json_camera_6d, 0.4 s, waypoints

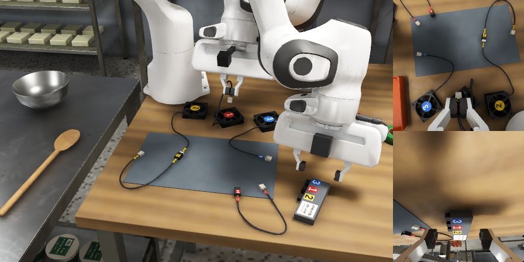R 244 76 885, -11 94 32, 88 24 -41, 61. L 80 -95 1039, -13 98 13, -94 -16 31, 4. Camera 614, -4 -83 -56
{"right": {"position": [0.244, 0.076, 0.885], "rotation": [0.458, -0.235, 0.857, 0.883, 0.235, -0.407], "gripper": 0.061}, "left": {"position": [0.080, -0.095, 1.039], "rotation": [-0.324, 0.085, -0.942, -0.938, -0.162, 0.308], "gripper": 0.004}}

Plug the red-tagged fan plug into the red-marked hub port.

{"right": {"position": [0.246, 0.101, 0.902], "rotation": [0.459, -0.234, 0.857, 0.882, 0.236, -0.408], "gripper": 0.061}, "left": {"position": [0.080, -0.095, 1.039], "rotation": [-0.324, 0.085, -0.942, -0.938, -0.162, 0.308], "gripper": 0.000}}
